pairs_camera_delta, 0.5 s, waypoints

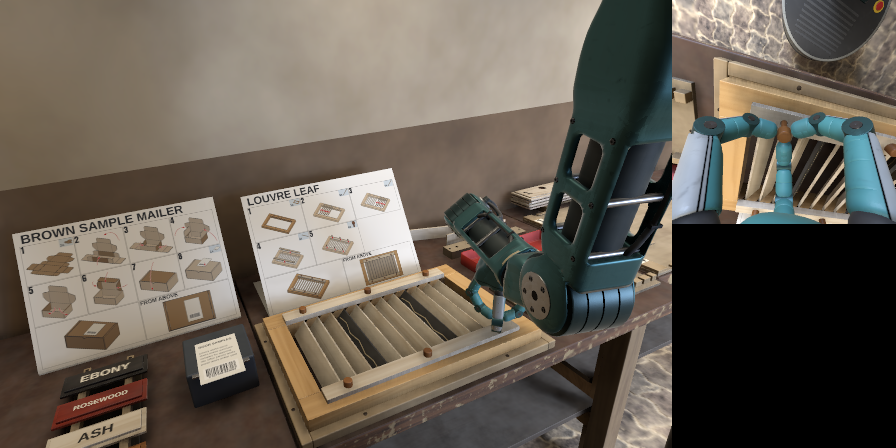R 313 191 797, 7 92 39, -99 12 -10, 18, tips 0 -18 135, 15 9 136, -14 8 135. Base. Camera 1369, -8 -92 -38

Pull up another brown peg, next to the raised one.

position x=+0 y=-5 z=-2 grip=+6 thumb thumb_x=+0 thumb_y=-3 thumb_z=+1 index index_x=+2 index_y=+1 index_z=+0 middle middle_x=-3 middle_y=+2 middle_z=+1
